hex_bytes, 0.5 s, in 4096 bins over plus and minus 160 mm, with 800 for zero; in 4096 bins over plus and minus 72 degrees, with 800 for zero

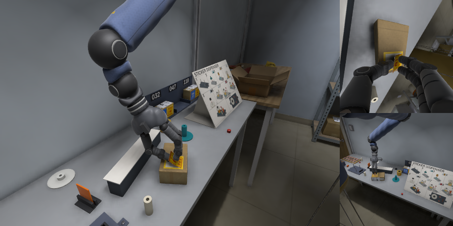R -6 365 427, 47 88 -6, 88 -48 -7, 9, tips 0 -17 177, 15 14 178, -15 14 178. Base. Camera 458, -1 45 89, 100 3 0

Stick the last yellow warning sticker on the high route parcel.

80483180B8337FB7FCED680080F80E800800800800800800800800800
